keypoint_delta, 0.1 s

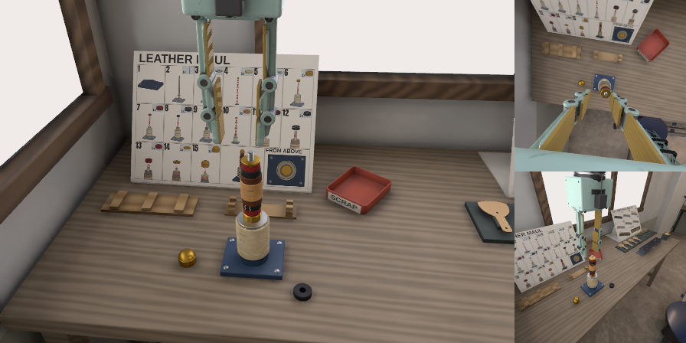R -31 284 545, -2 100 1, 99 2 -11, 50. Camera 562, -1 56 83, 100 2 0

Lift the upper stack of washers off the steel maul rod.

R513547501504501498504499498
